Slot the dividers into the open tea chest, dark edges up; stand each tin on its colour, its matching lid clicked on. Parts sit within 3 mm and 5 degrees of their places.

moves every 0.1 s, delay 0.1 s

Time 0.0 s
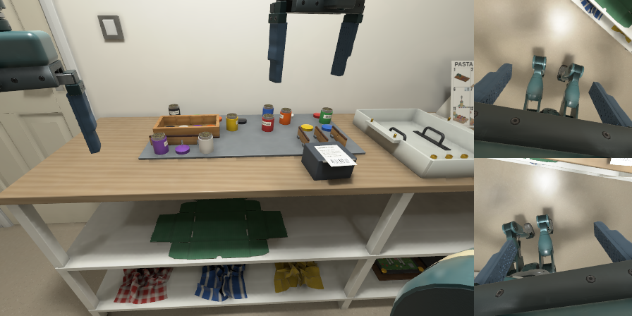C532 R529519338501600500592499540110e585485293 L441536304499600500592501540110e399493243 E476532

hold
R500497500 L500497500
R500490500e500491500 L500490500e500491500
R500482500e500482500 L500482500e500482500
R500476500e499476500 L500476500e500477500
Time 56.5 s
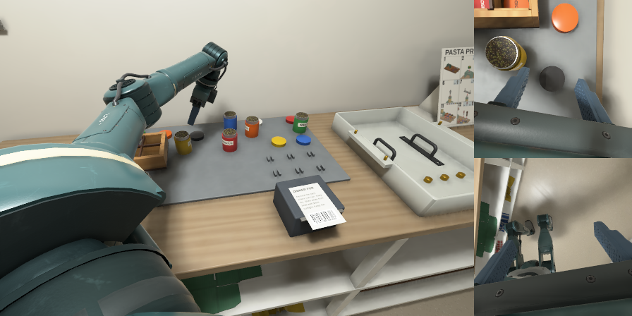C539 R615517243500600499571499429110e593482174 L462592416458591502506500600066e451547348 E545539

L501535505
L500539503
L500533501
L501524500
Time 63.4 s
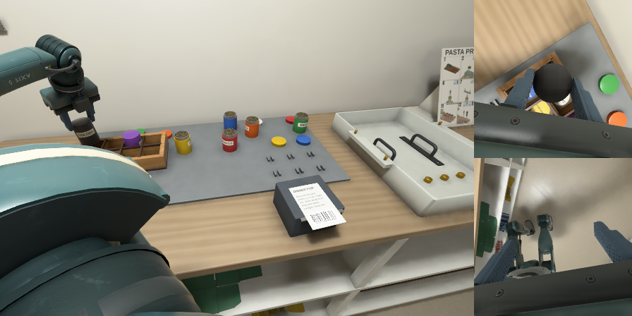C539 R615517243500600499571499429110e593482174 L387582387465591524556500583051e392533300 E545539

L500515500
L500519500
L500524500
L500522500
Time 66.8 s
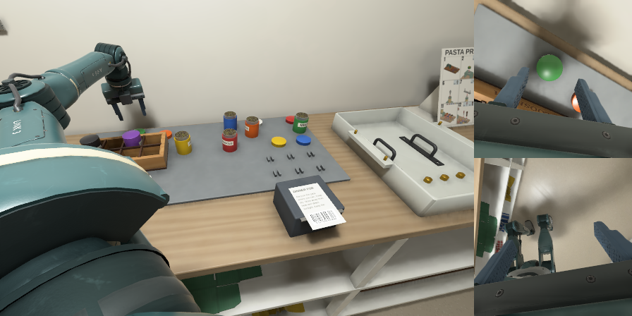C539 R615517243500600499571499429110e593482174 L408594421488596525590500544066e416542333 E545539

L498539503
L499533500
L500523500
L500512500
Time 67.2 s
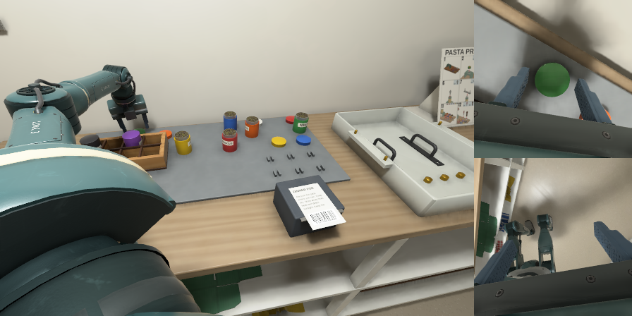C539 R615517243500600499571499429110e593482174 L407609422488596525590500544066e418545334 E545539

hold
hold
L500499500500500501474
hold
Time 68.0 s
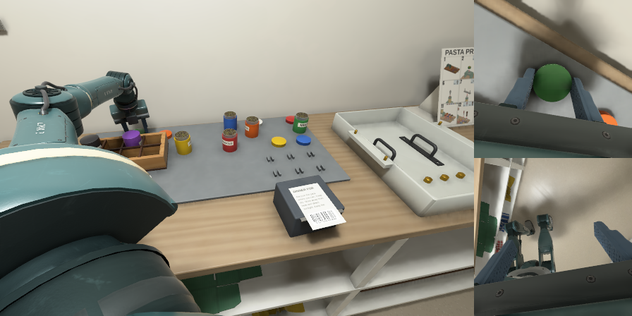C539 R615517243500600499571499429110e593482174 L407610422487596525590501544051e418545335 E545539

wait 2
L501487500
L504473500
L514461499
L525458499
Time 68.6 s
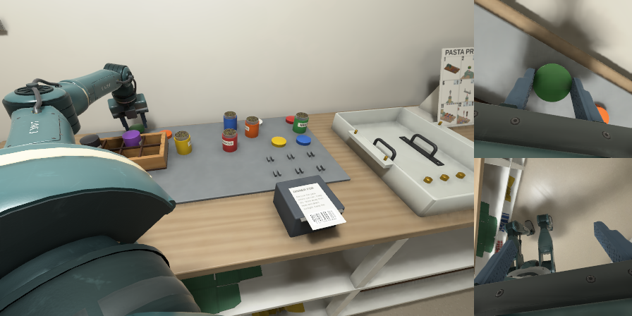C539 R615517243500600499571499429110e593482174 L409601422487596525590500544051e417543334 E545539

L537463498
L546472498
L553484498
L555491499
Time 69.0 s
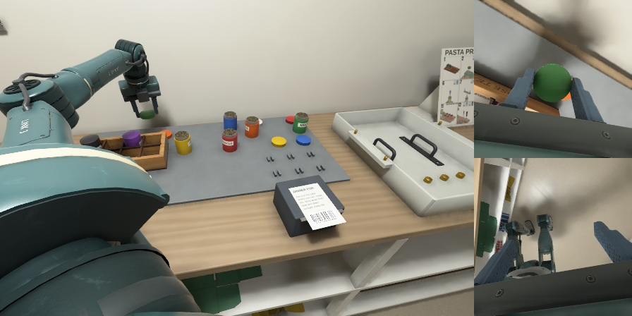C539 R615517243500600499571499429110e593482174 L427588422487596525590501544051e418542335 E545539

L556497498
L556499498499500499500e518500512
L557500498e521500513
L557500498e524500513
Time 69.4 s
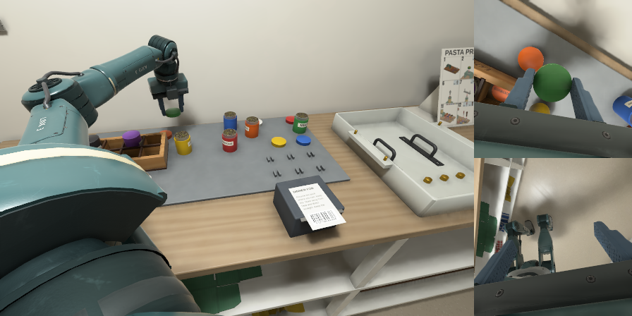C539 R615517243500600499571499429110e593482174 L450588421488596524589500545051e426542339 E545539

L557501498
L555500498
L555500498
L554500498
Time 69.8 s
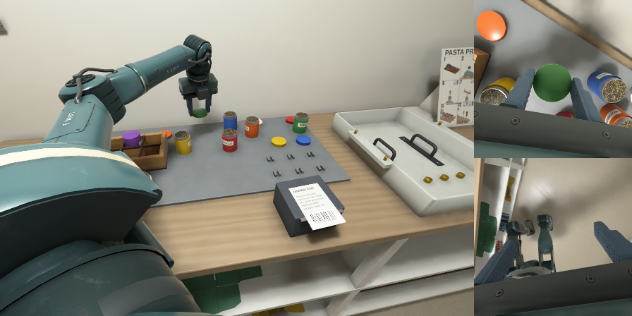C539 R615517243500600499571499429110e593482174 L477588420488596524590500545051e438543345 E545539

L545500499500501500500
L533500499
L518500499
hold
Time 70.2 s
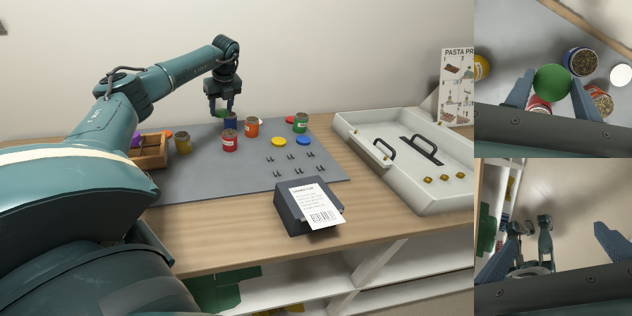C539 R615517243500600499571499429110e593482174 L489588419488596525590500544051e448543348 E545539

hold
hold
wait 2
B501499500
B502498500
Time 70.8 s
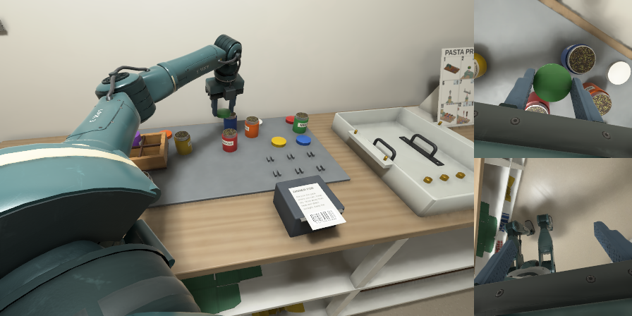C539 R615517243500600499571499429110e593482174 L488588419488596525590500544051e448543348 E545539

B504497500
B506496500
B507495500
B508495500
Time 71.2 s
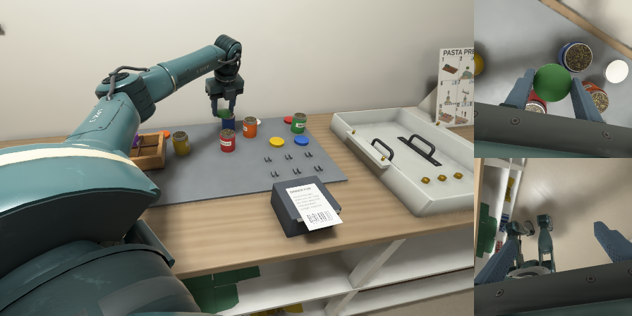C539 R615517243500600499571499429110e593482174 L488588419488596525590500544051e448543348 E545539

B508494500
B508494500
B508495500
B507496500
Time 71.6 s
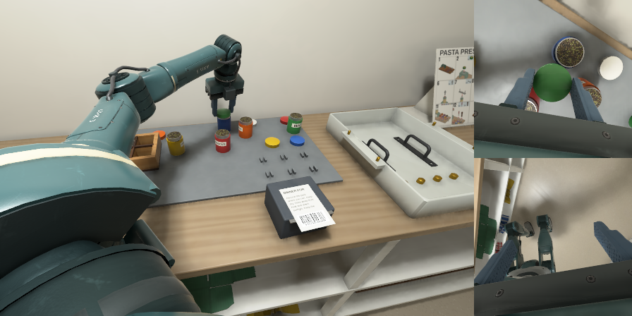C539 R615517243500600499571499429110e593482174 L488587419488596525590500544051e448543348 E545539

B506496500
B504497500
hold
hold
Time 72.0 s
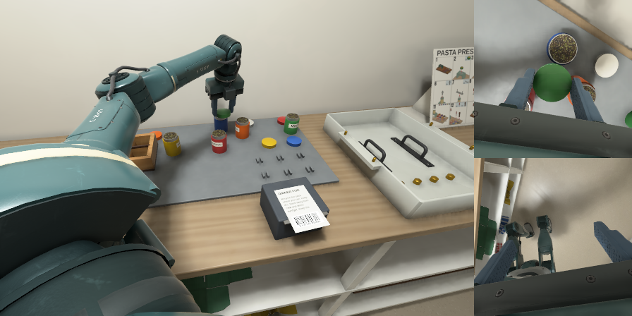C539 R615517243500600499571499429110e593482174 L488588419488596525590500544051e448543348 E545539

hold
B500500500
B501499500
B502499500
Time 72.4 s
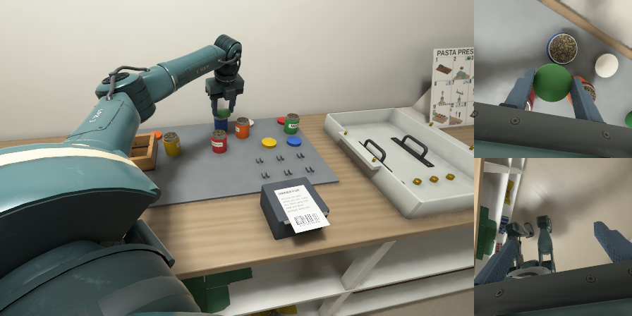C539 R615517243500600499571499429110e593482174 L488588419488596525590500544051e448543348 E545539

B502499501
B502499500
B502498500
L500500500 B502498500
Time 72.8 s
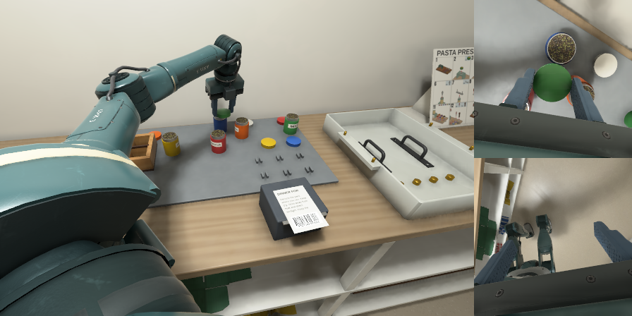C539 R615517243500600499571499429110e593482174 L488588419488596525590500544051e448543348 E545539

B503498500
B503498500
B503498500
B503497500
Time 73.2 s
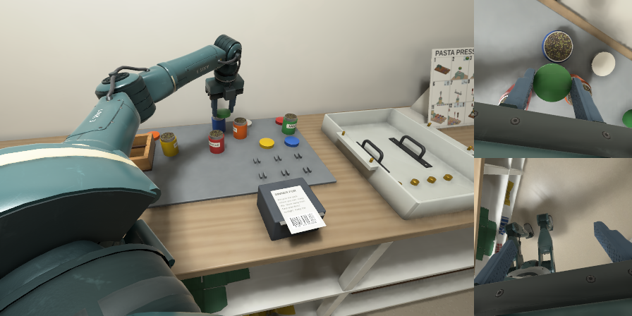C539 R615517243500600499571499429110e593482174 L488588419488596525590500544051e448543348 E545539

B504497500
B504497500
B504498500
B504497500
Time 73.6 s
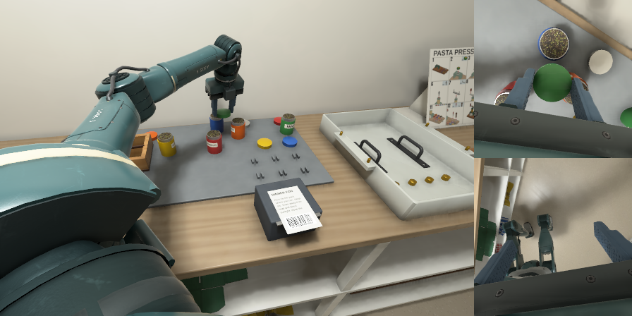C539 R615517243500600499571499429110e593482174 L488588419488596525590500544051e448543348 E545539

B504497500
B505497500
B505497500
B505497500
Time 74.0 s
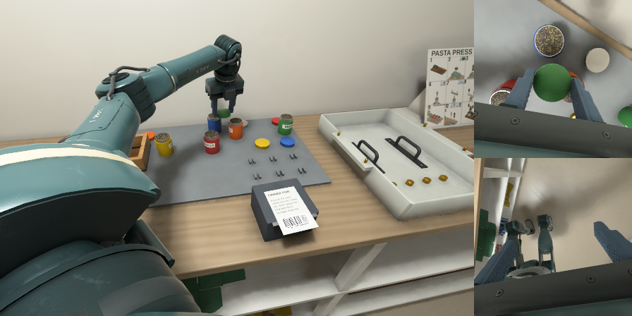C539 R615517243500600499571499429110e593482174 L488588419488596525590500544051e448543348 E545539

B504497500
B504497500
B505496500
B505496500
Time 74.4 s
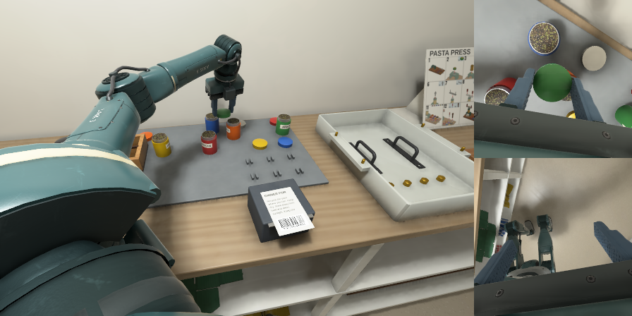C539 R615517243500600499571499429110e593482174 L488588419488596525590500544051e448543348 E545539

B505497500
B504497500
B504497500
B504497501
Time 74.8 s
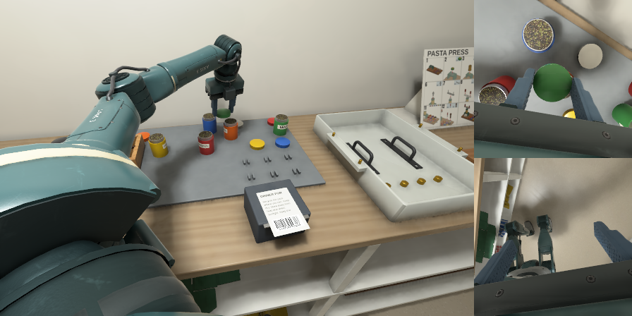C539 R615517243500600499571499429110e593482174 L488588419488596525590500544051e448543348 E545539

B505497500
B505497500
B504497500
B504497500
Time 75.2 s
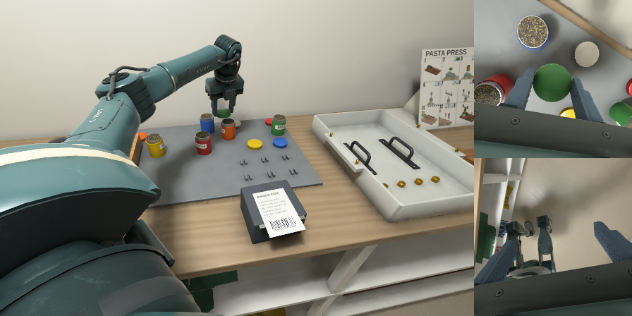C539 R615517243500600499571499429110e593482174 L488588419488596525590500544051e448543348 E545539

B503498500
B503498500
B503498500
B503498500
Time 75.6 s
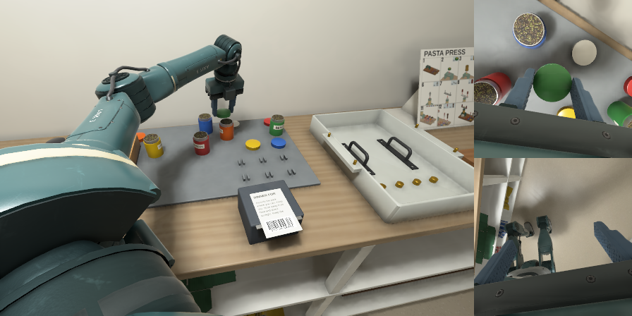C539 R615517243500600499571499429110e593482174 L488588419488596525590500544051e448543348 E545539

B503498500
B503498500
hold
B502499500
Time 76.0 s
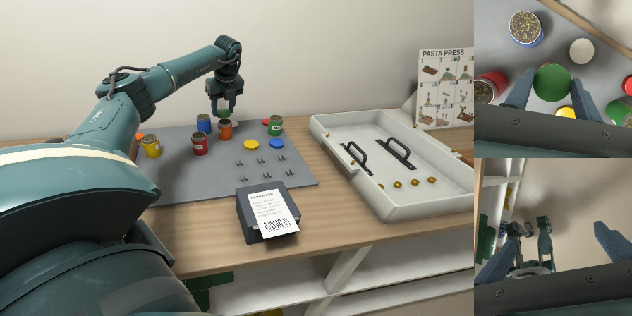C539 R615517243500600499571499429110e593482174 L488588419488596525590500544051e448543348 E545539

hold
B502499500
hold
hold
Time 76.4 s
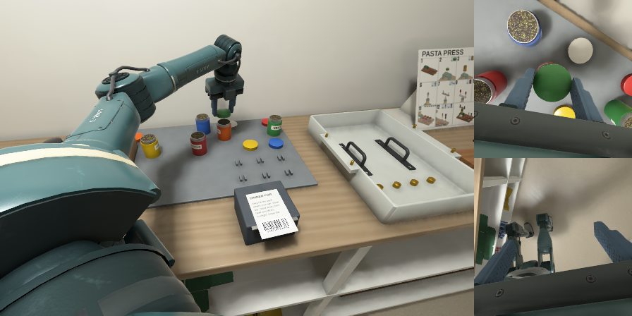C539 R615517243500600499571499429110e593482174 L488588419488596525590500544051e448543348 E545539

hold
B503497500
B511492500
B522484501
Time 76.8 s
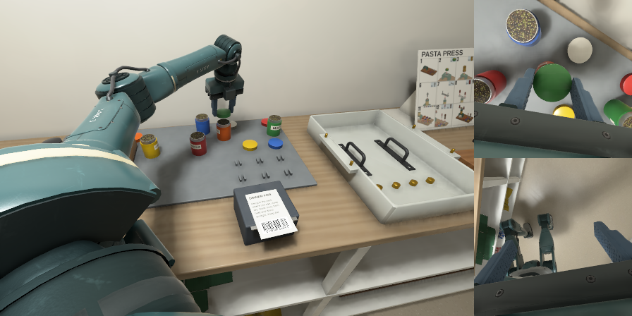C539 R615516243501600499571499429110e594482174 L489588420488596525590500544051e449543348 E545539

B533477501
B542471500
B547468500
B548466501
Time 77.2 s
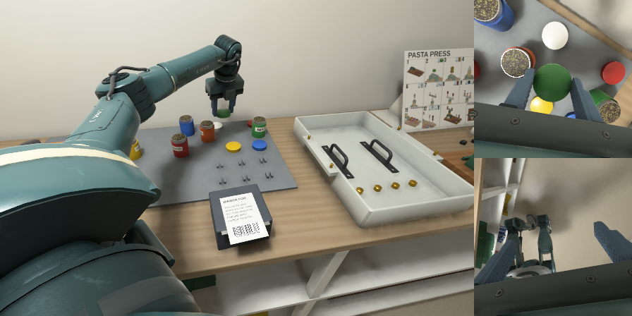C539 R615517243500600499571499429110e593482174 L488588419488596525590500544051e448543348 E545539

B547467501
B543470500
B537475500
B528481500
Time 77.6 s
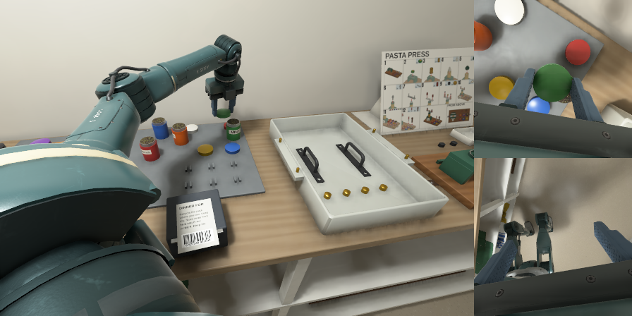C539 R615517243500600499571499429110e591482174 L488588419488596525590500544051e446543347 E545539

B517488500
hold
hold
hold
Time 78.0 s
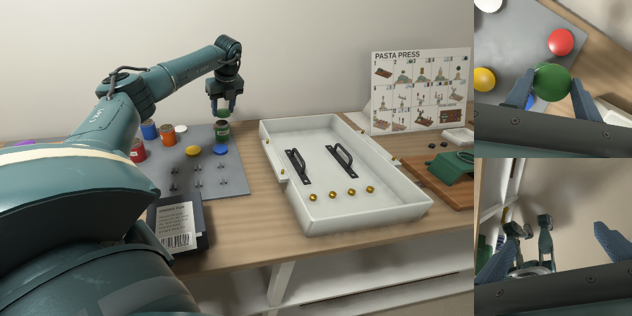C539 R615517243500600499571499429110e593482174 L488588419488596525590500544051e448543348 E545539

hold
hold
hold
hold
L499507496
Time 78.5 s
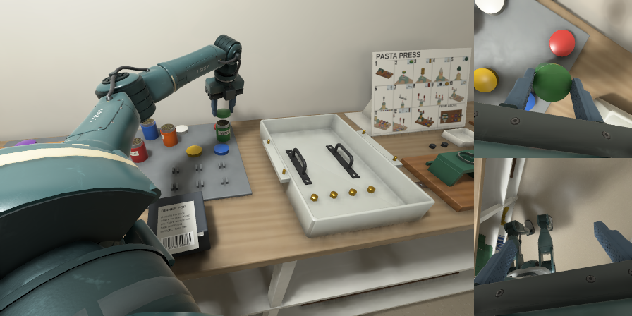C539 R615517243500600499571499429110e593482174 L488588419488596525590500544051e448543348 E545539

L498513492
L498516493
L499515496499500500500
L499516498
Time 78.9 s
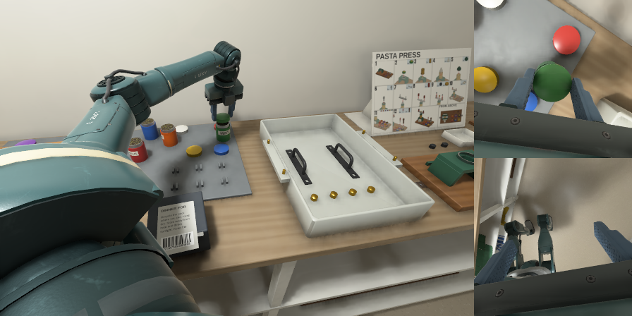C539 R615517243500600499571499429110e593482174 L488593417488596524590500544051e445545347 E545539

L500516499
L500516500
L500517500
L500518500
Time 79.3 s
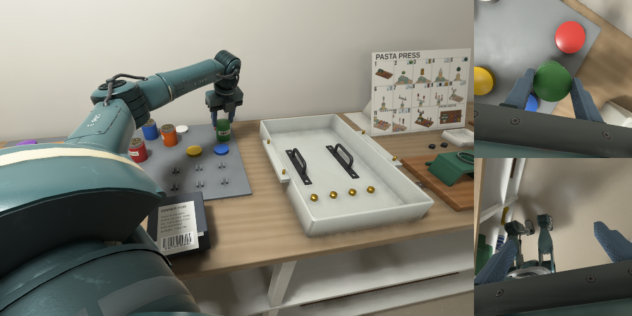C539 R615517243500600500571500429110e593482175 L488597417488596525590500544051e445547348 E545539

hold
hold
L499499500
L498484499
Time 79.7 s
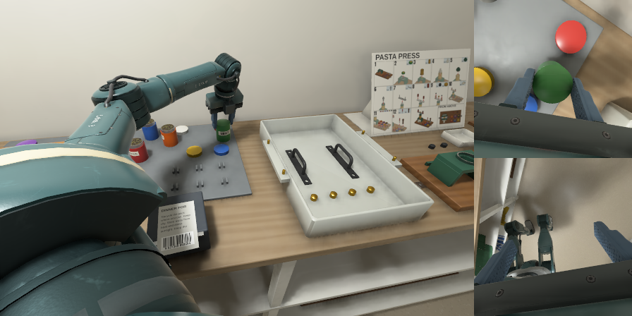C539 R615517243500600499571499429110e593482175 L488598417487596524590501544051e445547347 E545539

L491464497
L483451493
L470455489500497500500
L460466486500495500500
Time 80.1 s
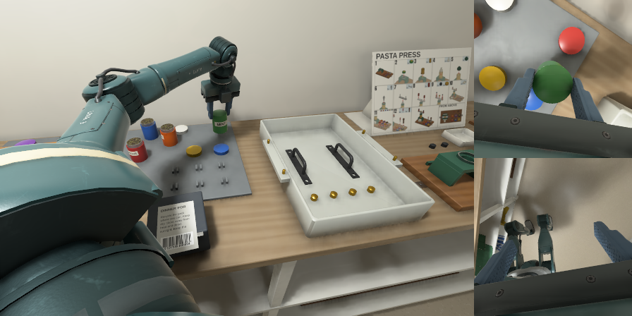C539 R615517243500600499571499429110e593482175 L483583415488596524590500544051e439542346 E545539

L452478482500494501500
L449487481500494501500
L447494480500494500500
L446498480500494500500
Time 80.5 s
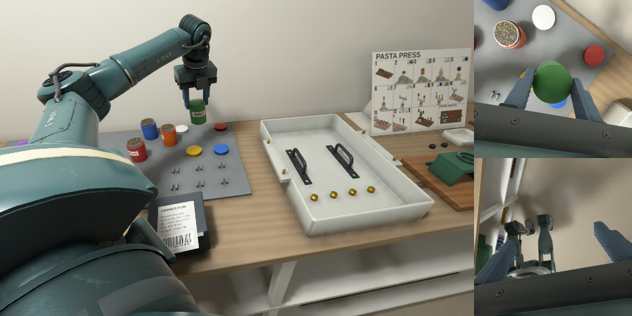C539 R615517243500600499571499429110e593482174 L463575408485596523586501552051e422540337 E545539

L446500480500494500500
L447500481499494500500
L447500481499494500500
L447500480500494500500
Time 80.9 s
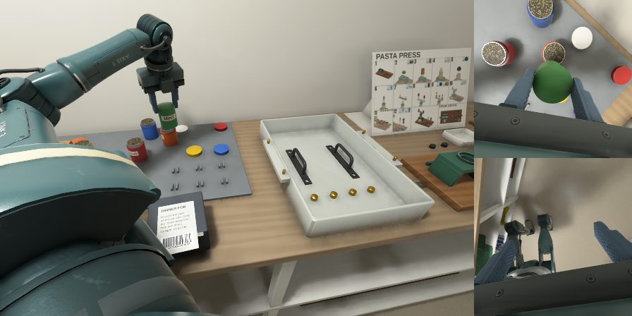C539 R615517243500600499571499429110e593482174 L441575399483596522581501559051e407539325 E545539

L446500480500494500500e473498468
L446500480500494500500e476501467
L447500480500495500500e479502468
L447500480500495500500
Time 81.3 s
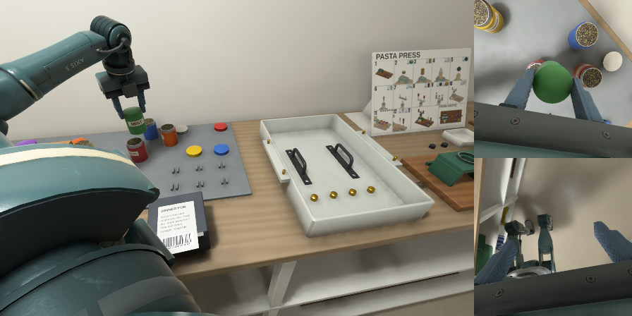C539 R615517243500600499571499429110e593482174 L418575391482596521576500565051e397539311 E545539

L447500481500494500500
L446500481500494501500
L446499480500494501500e489501474
L446499480500494500500e491503475
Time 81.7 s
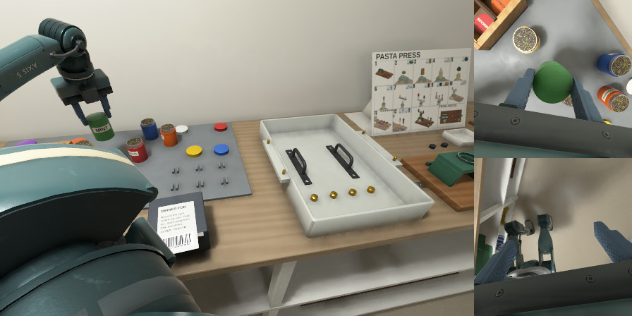C539 R615517243500600499571499429110e593482174 L396575383480596519570501571051e391538299 E545539

L447500480500494500500e493502479
L447500480500494500500e494500480
L447499481500495500500e496501483
L446500481500495500500
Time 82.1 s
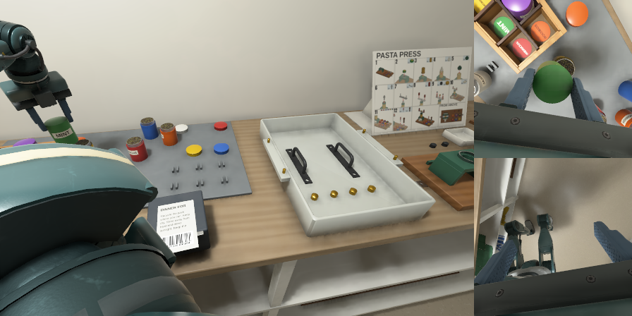C539 R615516243500600499571499430110e593482174 L374574374479596517564500577051e389539291 E545539

L446501480500495501500
L449501481501496501500
L458502484500495501500
L469503488500495500500e500501500
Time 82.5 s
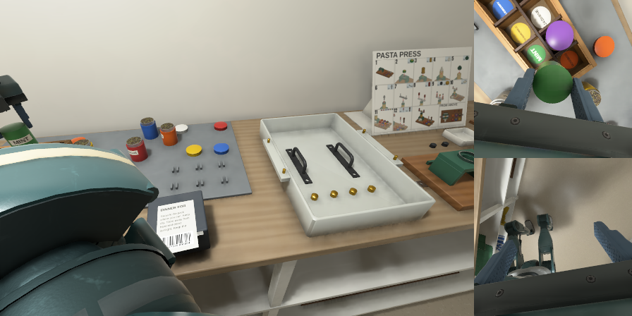C539 R615516243500600499571499429110e593482175 L352574366478596516559500581051e388537288 E545539

L484502494e500504502
Le500502500
hold
hold
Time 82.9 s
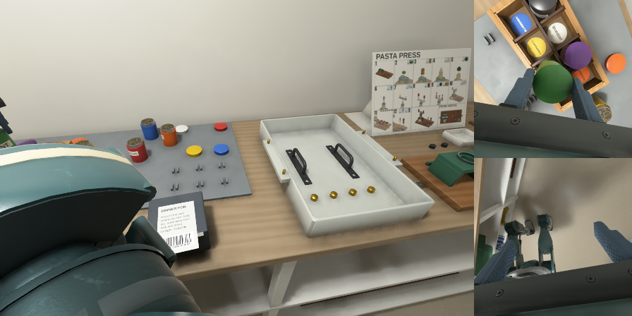C539 R615517243500600499571499429110e593482174 L346576364477596515556500583051e388538288 E545539

hold
hold
L500511502
L500522503499500500500
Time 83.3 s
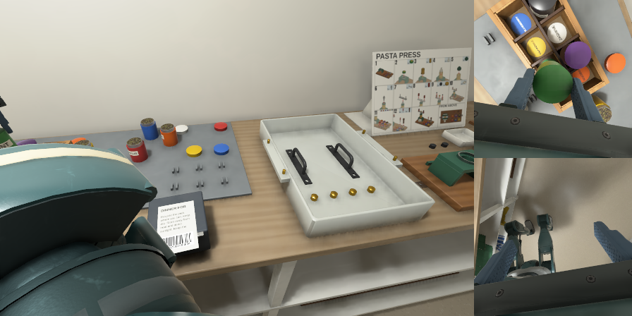C539 R615517243500600499571499429110e593482174 L346579365477596515556500583051e388539288 E545539

L500525503
L500520501
L500521500
L500524500
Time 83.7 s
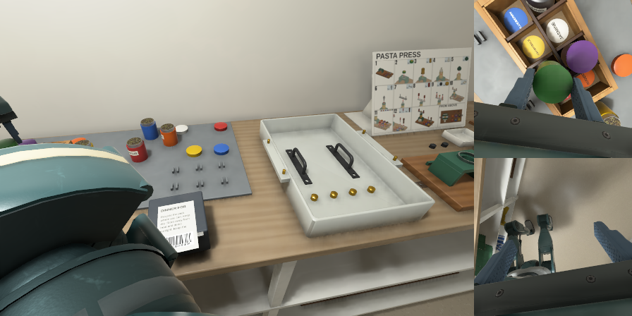C539 R615517243500600499571499429110e593482174 L346588365477596514556501583051e388542288 E545539

L500525500e500511499
L500520500e500510500
L500512500e501507498
hold
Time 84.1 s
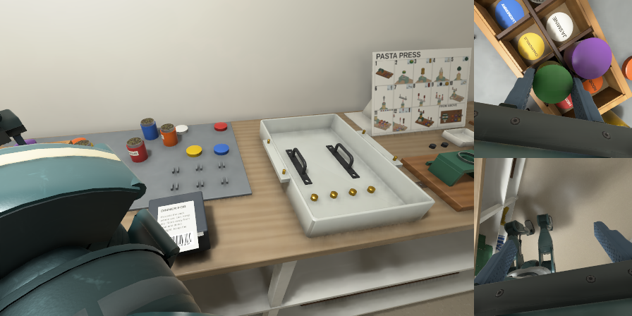C539 R615517243500600499571499430110e593482174 L346595365477596515556501583051e388545288 E545539

hold
hold
L500501500500500500510
hold
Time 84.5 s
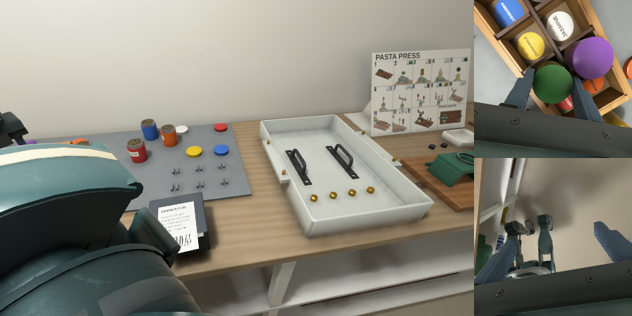C539 R615517243500600499571499429110e593482174 L346596365477596515556501583053e388546288 E545539

hold
hold
L500498500
L500489500
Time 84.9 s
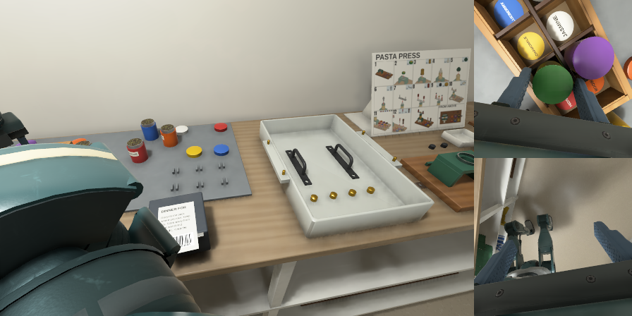C539 R615517243500600499571499429110e593482174 L346596365477596515556501583061e388546288 E545539

L501480500500500500505
L506481503500503500500
L513489508500507501500
L528496515500510501500e500500502
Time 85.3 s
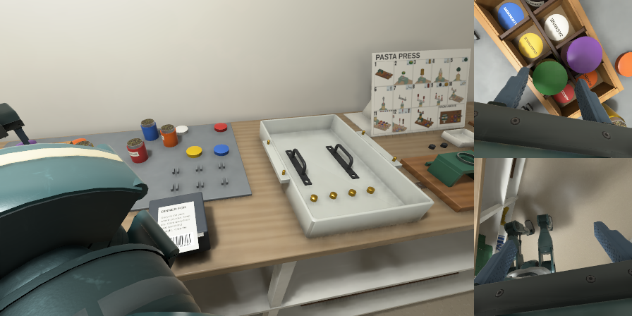C539 R615517243500600499571499429110e593482174 L348589366477596516560501580066e388543288 E545539

L542498522501510500500e501502504
L551499526501509500500e502502509
L552499527501508500500e503500515
L552500527500508500500e505500517
